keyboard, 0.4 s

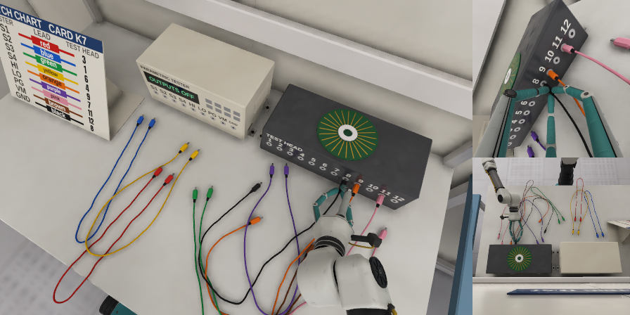R 276 676 236, 41 50 76, -24 86 -44, 7, tips 0 -12 200, 7 3 200, -9 5 200. Base. Camera 724, 0 89 45, 100 0 0

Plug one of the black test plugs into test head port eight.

> r1 x7 thumb 0 1 -1 index -2 -1 -1 middle 2 -1 -1
